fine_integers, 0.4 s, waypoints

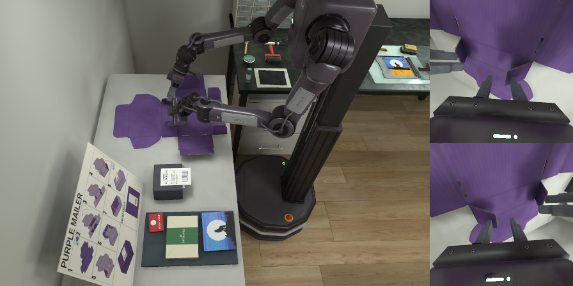R 598 -68 74, 35 44 -83, -15 90 42, 40. L 577 65 74, 48 -30 -83, -15 90 -41, 40. Base. Camera 394 1023 1157, -1 -61 -79, -100 -5 5
59842,-6803,7409,-881,26829,6347,4022,57651,6476,7425,-3409,26123,-5203,3993,0,0,0

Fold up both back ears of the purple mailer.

59572,-5415,3609,-966,26761,6148,3989,57921,5088,3625,-3413,26105,-5088,3990,5,14,1
